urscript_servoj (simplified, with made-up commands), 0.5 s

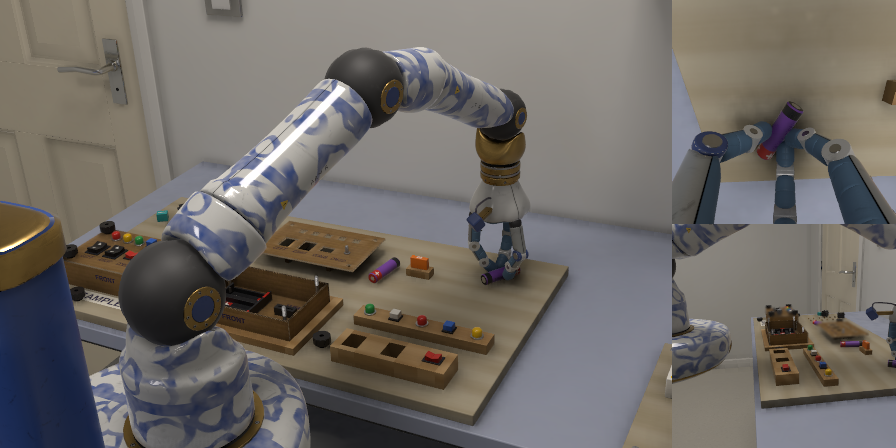R joints 17 59 4 60 -4 61 -69, 646 -157 39, 0 0 -100, 55 83 0, 10, tips 0 -22 147, 7 6 147, -6 5 147. Torso joints 535. Base. Camera -603 -592 766, 78 45 -44, 47 -88 -7
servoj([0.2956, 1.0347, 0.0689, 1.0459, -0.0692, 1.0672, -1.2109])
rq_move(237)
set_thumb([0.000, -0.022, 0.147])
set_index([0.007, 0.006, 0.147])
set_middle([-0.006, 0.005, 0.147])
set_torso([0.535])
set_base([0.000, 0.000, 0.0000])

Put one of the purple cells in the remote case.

servoj([0.2959, 1.0214, 0.0695, 1.0453, -0.0692, 1.0810, -1.2110])
rq_move(254)
set_thumb([0.000, -0.011, 0.142])
set_index([-0.004, -0.002, 0.139])
set_middle([0.004, -0.002, 0.140])
set_base([0.000, 0.000, -0.0003])
